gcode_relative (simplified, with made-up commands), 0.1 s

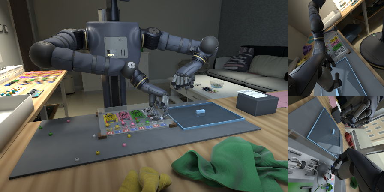R 524 99 38, 41 -4 -91, 33 94 11, 1, tips 15 35 125, 16 59 126, 6 45 66, -10 42 58, -21 41 53. L 441 239 105, 0 0 -100, -2 100 0, 11, tips 17 -28 107, 17 -65 108, 7 -44 74, -10 -40 66, -21 -39 59. Base. Camera 1110 -147 324, -91 28 -30, 29 96 -2

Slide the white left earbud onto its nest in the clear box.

T1 G91 G1 X0.0 Y0.2 Z-2.1 A0.1 B0.3 C0.8 S0.0
T2 G91 G1 X0.0 Y0.0 Z0.0 A0.0 B0.0 C0.0 S10.7
